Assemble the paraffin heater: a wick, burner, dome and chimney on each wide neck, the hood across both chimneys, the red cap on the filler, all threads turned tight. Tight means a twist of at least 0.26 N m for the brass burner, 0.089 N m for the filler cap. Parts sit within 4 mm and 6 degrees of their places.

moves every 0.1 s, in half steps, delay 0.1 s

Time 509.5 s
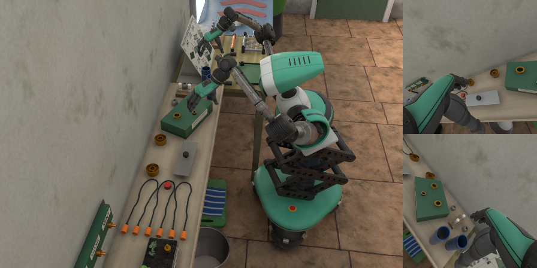C542 R514765708500600499402500481096t515488623i521606624m504606625r487607622l472604602e590767759 L502761590500600501598500520096t515512623i521394624m504394625r487393622l472396602e578759546

hold
R502494500 L502492502
R506480502500500502500e508480502 L506478502500500502500e488500503
R508464502e514460503 L508462502e482494505
R508450502e518442503 L508448502e488478509
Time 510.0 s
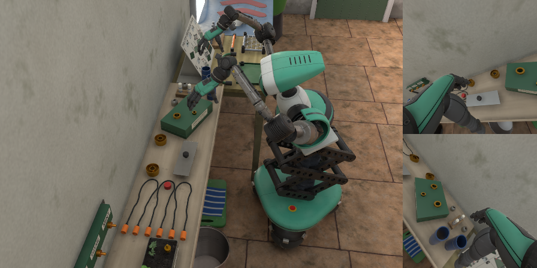C542 R515761708499600499402499481096t515488623i521606624m504606625r487607622l472604602e592762759 L502756590499600501598501520096t515512623i521394624m504394625r487393622l472396602e576758547

R506446502e518434499 L506446502e491470515
R502444500e520430497 L502444502498500500500e493466518
R498450500e518436497 L498450500e497466516
R498458500e516442499 L498456500500500500500e501466512
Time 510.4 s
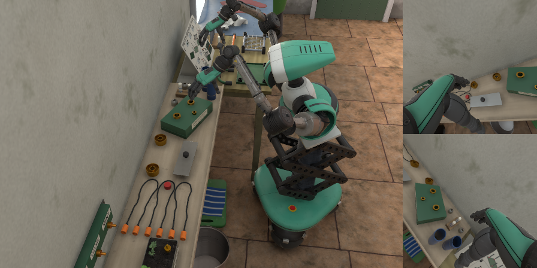C542 R516750708499600499402499481096t515488623i521606624m504606625r487607622l472604602e595751758 L504745591498600500598501520096t515512623i521394624m504394625r487393622l472396602e575753550

R500460500e514446501 L500460500e503468510
R500460498e514446501 L500462500e505466510
R500462500e512448501 L500462500e505468510
R498462500e512448501 L498462500e503468512
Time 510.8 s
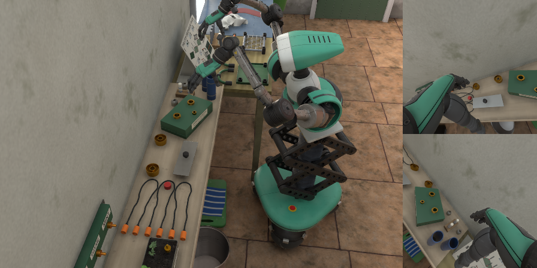C542 R516741708499600499402499480096t515488623i521606624m504606625r487607622l472604602e598738758 L503736590499600501598501520096t515512623i521394624m504394625r487393622l472396602e576745553

R498460500e510446499 L496462500e501468514
R498462498e510446499 L498462500e501470516
R496466498e508448499 L498466498e499474516
R496472498e508452501 L496474498e499478514
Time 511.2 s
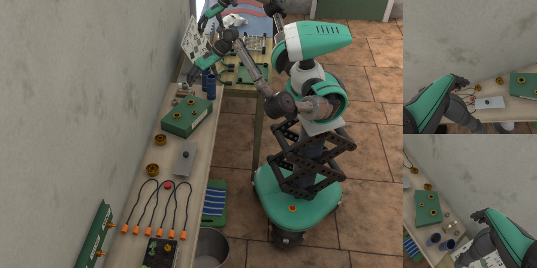C542 R515733708499600499402499481096t515488623i521606624m504606625r487607622l472604602e600726758 L503728590499600501598501520096t515512623i521394624m504394625r487393622l472396602e576738556

R496484500500500498500e504466502 L494486500500500498500e497490512
R496498500 L496498500e491504509
L496504500
hold
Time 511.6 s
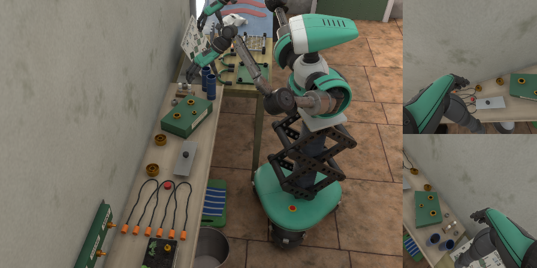C542 R514731708500600500402500481096t515488623i521606624m504606625r487607622l472604602e600719758 L502726590500600501598500520096t515512623i521394624m504394625r487393622l472396602e575736559

hold
hold
hold
R502498502
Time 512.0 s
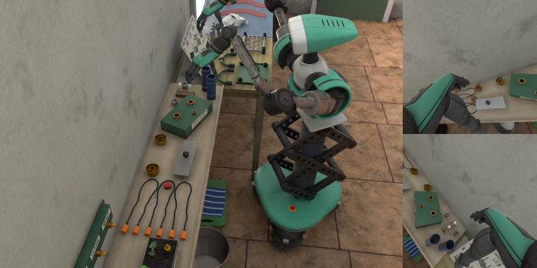C542 R514731708500600499402500481096t515488623i521606624m504606625r487607622l472604602e600719758 L502726590500600501598500520096t515512623i521394624m504394625r487393622l472396602e575736559

R501498508498502500500
R501498518498504500500
R504498526498506502500e513508509
R506500532496508502500e519510511
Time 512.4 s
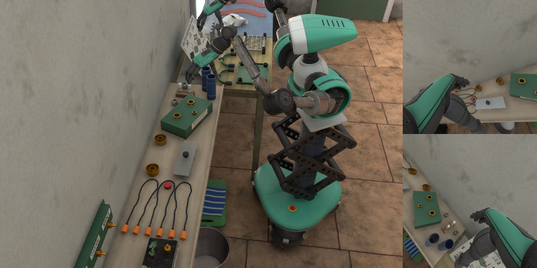C542 R514731710500600498402499482096t515488623i521606624m504606625r487607622l472604602e601720758 L502726590500600501598500520096t515512623i521394624m504394625r487393622l472396602e575736559

R509502538494510500500e519516513
R507506542494510500500e517522515
R507508546494510500500e519524517
R509512547492512501500e519528519
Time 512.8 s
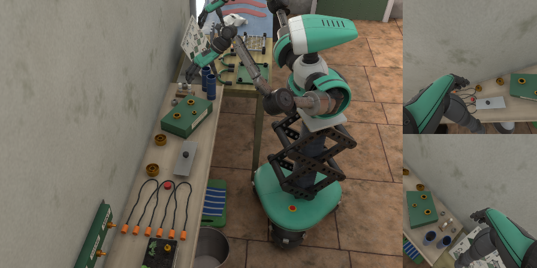C542 R515732719498600494401498490096t515488623i521606624m504606625r487607622l472604602e605724761 L502726590500600501598500520096t515512623i521394624m504394625r487393622l472396602e575736559

R509514547490512499500e519532519
R509520545488510499500e515536519
R507524542488510499500e513540517
R506526536488508499500e509540515
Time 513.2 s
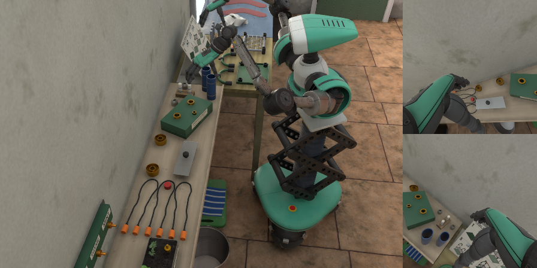C542 R517736729498599485400498498096t515488623i521606624m504606625r487607622l472604602e608731766 L502726590500600501598500520096t515512623i521394624m504394625r487393622l472396602e575736559

R504532528490506497500e505546516
R501532520490504497500e499546514
R499536510488502497500e491544511
R494534498488500497500e482544507
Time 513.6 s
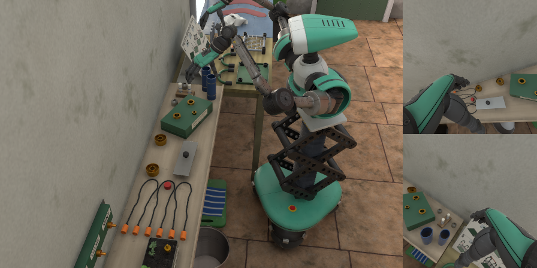C542 R518743734499597476400499503096t515488623i521606624m504606625r487607622l472604602e609741769 L502726590500600501598500520096t515512623i521394624m504394625r487393622l472396602e575736559

R491532487492498497500e478544505
R488530477494494496500e470540502
R488524467494492496500e468532500
R487522461496492496500e464526498
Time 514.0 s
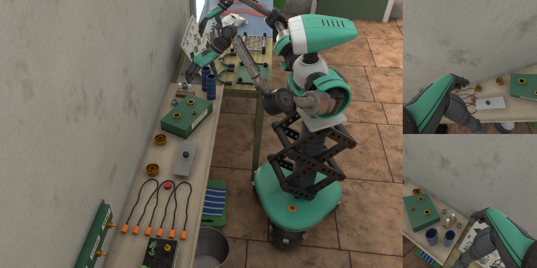C542 R515750730502595470400502500096t515488623i521606624m504606625r487607622l472604602e605750770 L502726590500600501598500520096t515512623i521394624m504394625r487393622l472396602e575736559

R487514455500490498500e462520495
R487510451504488500500
R486506449506488500500
R488500449506490502500e459504487
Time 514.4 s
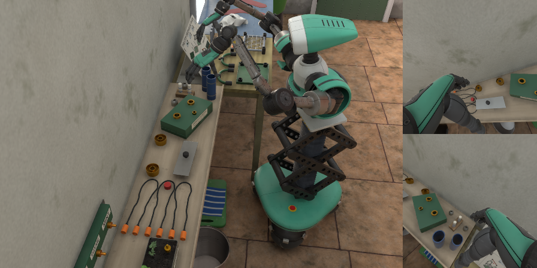C542 R513753721506595471400504492096t515488623i521606624m504606625r487607622l472604602e597755769 L502726590500600501598500520096t515512623i521394624m504394625r487393622l472396602e575736559

R492496448508490503500
R497494452510490503500
R497494456512492503500
R495490460514494503500
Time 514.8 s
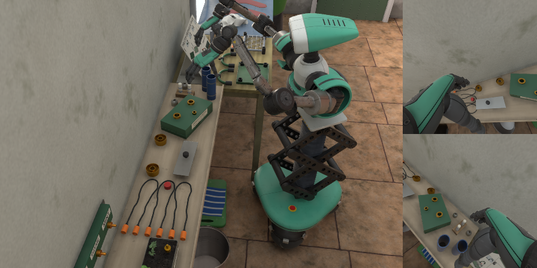C542 R511752710506597478401503485096t515488623i521606624m504606625r487607622l472604602e587756766 L502726590500600501598500520096t515512623i521394624m504394625r487393622l472396602e575736559

R498488464514494503500e469482486
R500488470514494503500
R500486478512498505500
R501490480512498505500
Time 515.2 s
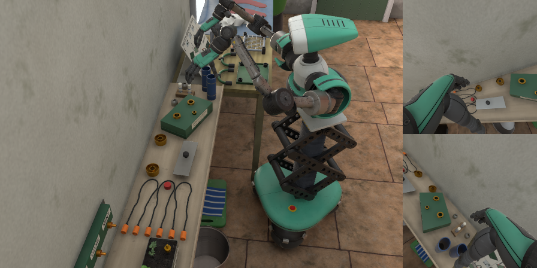C542 R510750703505599489402502481096t515488623i521606624m504606625r487607622l472604602e580754762 L502726590500600501598500520096t515512623i521394624m504394625r487393622l472396602e575736559

R501490484512498505500
R501490488510500503500
R501490492508500503500
R502492494506500504500
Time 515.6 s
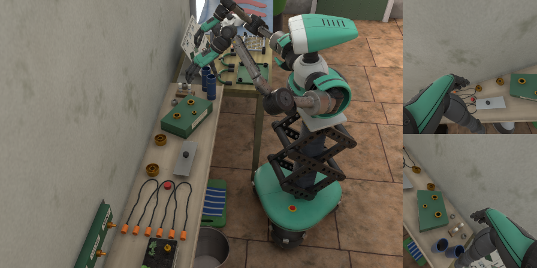C542 R510748701502600497402501481096t515488623i521606624m504606625r487607622l472604602e575753759 L502726590500600501598500520096t515512623i521394624m504394625r487393622l472396602e575736559

R502494496506500502500
hold
hold
hold
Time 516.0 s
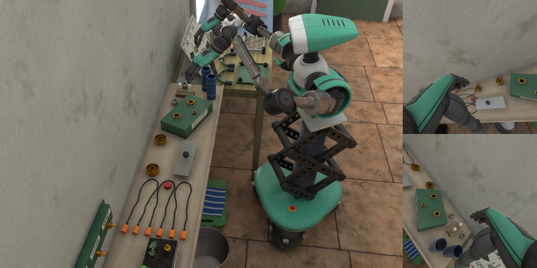C542 R510747700500600500402501481096t515488623i521606624m504606625r487607622l472604602e573752758 L502726590500600501598500520096t515512623i521394624m504394625r487393622l472396602e575736559

hold
Ri501500500r500487501l500497502
Ri502500500m501500500r500460494l502476507
Rm502500500r502439468l506444494
Ri502500500m502500500r503449451l507439465
Rr502475452l504461454
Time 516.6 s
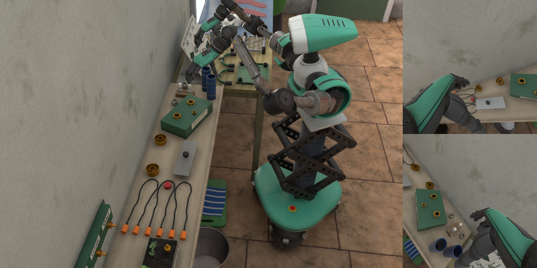C542 R510747700500600500402501481096t515488623i523605624m505606625r487565614l474577609e573752758 L502726590500600501598500520096t515512623i521394624m504394625r487393622l472396602e575736559

Rr501495474l502490464
Rl500501488
Rt500501500i500497501m500499500r500500498l501501495
R492500501t500506501i500490501m500493500r500500499 L508502493
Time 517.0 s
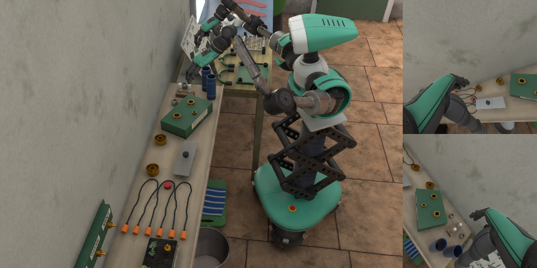C542 R510747700500600500402500481096t515488623i524605624m506606625r490540567l479538562e573752758 L502726590500600501598500520096t515512623i521394624m504394625r487393622l472396602e575736559

R480502499500498500500t500511501i500486501m500488500 L517504485e514500471
R460514499500496500500t500515501i500488500m500488500 L534508470e534494448
R440530500500494502500t500513500i500490500m500488500 L553512454e553496424
R430552501500492502500t500512500i500489500m500488500 L568520439e570500411
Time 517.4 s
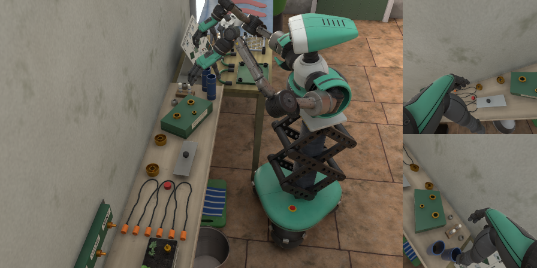C542 R506749700501600500402501480080t515499624i524592626m506595625r490540566l479539560e572752756 L506726587499600500598501520096t515512623i521394624m504394625r487393622l472396602e579736553

R430568503500492500500t500513500i500489500m500488500 L576522433e574508415
R438584504500492500500t500513500i500489500m500488500 L579522430e579512422
R450594501500492502500t500511500i500489500m500488500 L581520430e585518428
R462598503500492502500t500509500i500494500m500490500 L583520430502500498500
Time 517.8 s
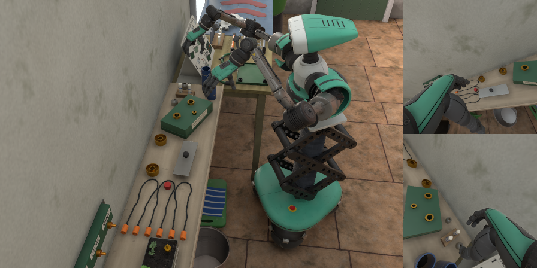C542 R491763701501600500404501474050t515514624i524579626m506581625r490540566l479539560e569757755 L521731573499600500598501520096t515512623i521394624m504394625r487393622l472396602e594738535

R472602502498492502500t500502500i500495500m500495500 L583520430
R480604501498492502500t500502500m500497500 L581522430
R486600501500492502500t500503499i500496499m500497499l500500499 L579520430
R492586501500492500500t500499500i500499500m500499500 L579520430500502498500
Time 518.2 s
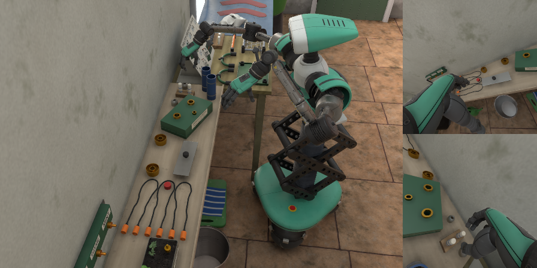C542 R484784701500600500405500468035t515521624i524571626m506572625r490540566l479539560e572763756 L539736558499600501598501521096t515512623i521394624m504394625r487393622l472396602e613744523

R496570500500494500500t500501500i500501500 L579520430
R500548500 L579520430
R500530500500498502500i500501500 L581520430
R500516500 L579520430
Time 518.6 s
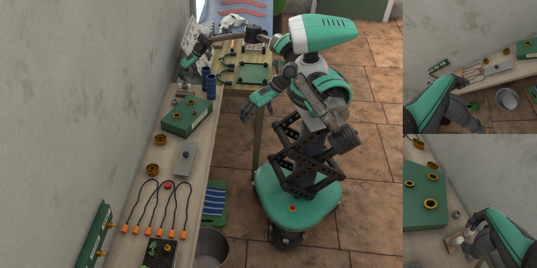C542 R482800701500600500407500464033t515522624i524570625m506570625r490540566l479539559e573767758 L556741543499600500598501520096t515512623i521394624m504394625r487393622l472396602e634750517

L576520433
L564518443
L553514454
L538510467
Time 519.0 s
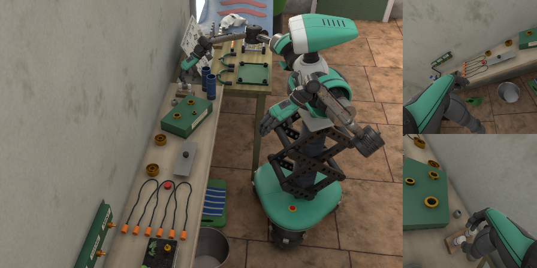C542 R482802701499600500407499463033t515523624i524571625m506570625r490540566l479539559e574767758 L573746528499600500598501520096t515512623i521394624m504394625r487393622l472396602e659755520

L523506480
L511502489
hold
hold
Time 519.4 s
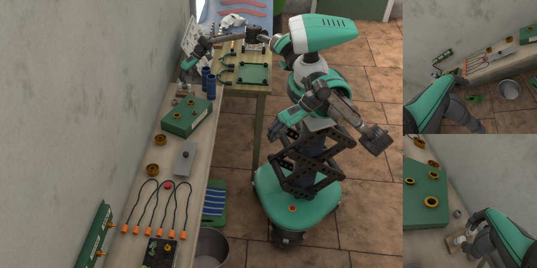C542 R482802701499600500407499463033t515523624i524571625m506570625r490540566l479539559e574767758 L578747524499600500598501520096t515512623i521394624m504394625r487393622l472396602e663756521

R498510504
R497524508
R499538508
R500542504
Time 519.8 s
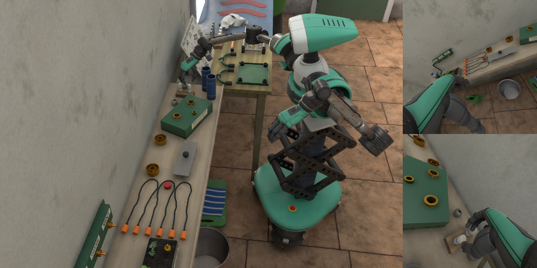C542 R482805702499600500407500463033t515523624i524571625m506571625r490540566l479539559e574768758 L578747524500600500598500520096t515512623i521394624m504394625r487393622l472396602e663756521

R500534502
R500520500
R500510500
hold
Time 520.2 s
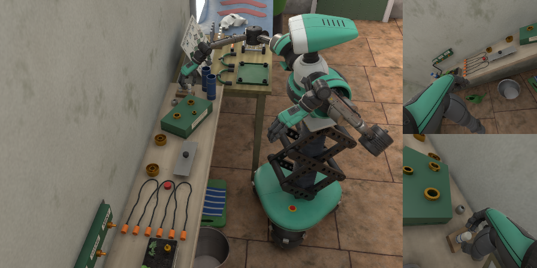C542 R482812702499600500407499464033t515523624i524571625m506571625r490540566l479539559e575769758 L578747524500600500598500520096t515512623i521394624m504394625r487393622l472396602e663756521

hold
hold
R500498500500498500500t500505500i500495500m500495500
Rt500510500
R500498500500498500500i500495500m500495500
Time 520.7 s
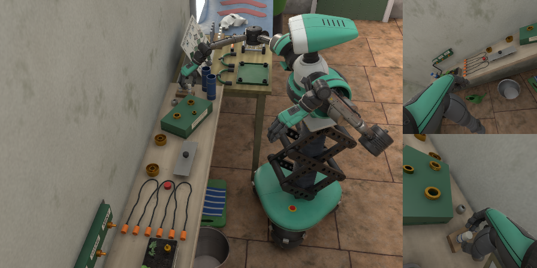C542 R482812702499600500407499463025t515527624i524567626m506567625r490540566l479539559e575769758 L578747524500600500598500520096t515512623i521394624m504394625r487393622l472396602e663756521

R500500500500498500500t500504500i500494500m500495500
R500500500500496500500t500503500i500495500m500495500
Rt500502499i500498499m500498499r500500499
Rt500505499i499498499m500498499r500500497l500501498
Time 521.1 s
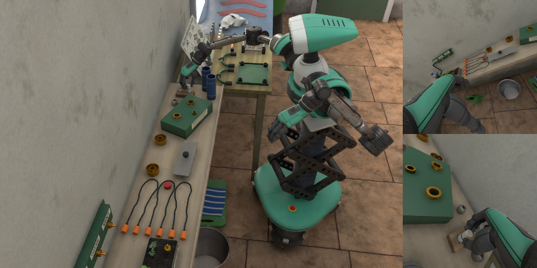C542 R482812702499600500408499461015t515532624i524562625m506563625r490540566l479539559e575769758 L578747524500600500598500520096t515512623i521394624m504394625r487393622l472396602e663756521

R500500500500498500500m500498499l501500497
Rr500500497l501500497
Rr500501498l500501498
Rr500501498
Rl500501499
R500498500r500501499
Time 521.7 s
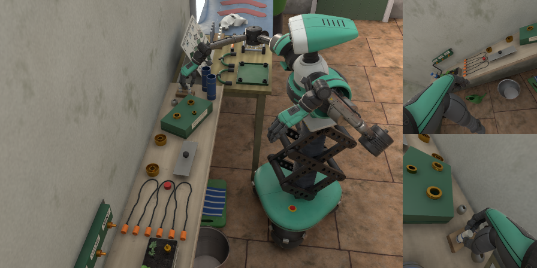C542 R482812702499600500408500460013t515533624i523562625m506562625r490541562l478540556e575769758 L578747524500600500598500520096t515512623i521394624m504394625r487393622l472396602e663756521

R500490500
R500480500e500488502
R502474500
R502470500
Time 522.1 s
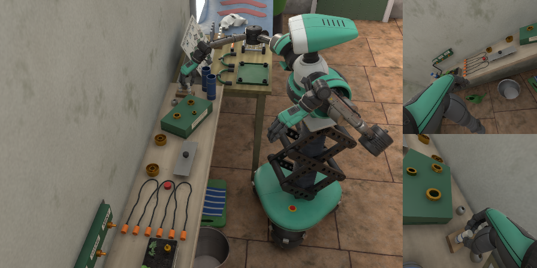C542 R482809702499600500408499460013t515534624i523561625m506562625r490541561l479540555e575768758 L578747524500600500598500520096t515512623i521394624m504394625r487393622l472396602e663756521

R502462496
R499454486
R501446462500502498500
R504444436
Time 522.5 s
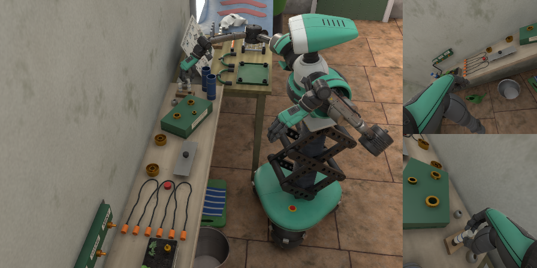C542 R482800699500600500408500460013t515534624i523561625m506562625r490541561l479540555e572766757 L578747524500600500598500520096t515512623i521394624m504394625r487393622l472396602e663756521

R504452416500502500500
R506464405500502500500
R507476403500504500500
R506486409e457496453
